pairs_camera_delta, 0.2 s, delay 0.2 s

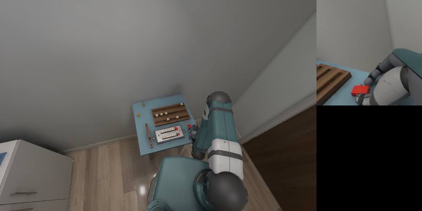R 250 164 955, -40 -31 86, 87 -42 25, 11, tips 15 28 125, 15 64 126, 6 44 74. Base. Head 14 56. Camera 899, 0 -56 -83

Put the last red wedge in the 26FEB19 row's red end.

position x=+0 y=+2 z=+3 rotation rx=+0.9 ry=-0.2 rz=+0.7 grip=-11 thumb thumb_x=+0 thumb_y=+3 thumb_z=-1 index index_x=+0 index_y=-6 index_z=-1 middle middle_x=+0 middle_y=+0 middle_z=+0
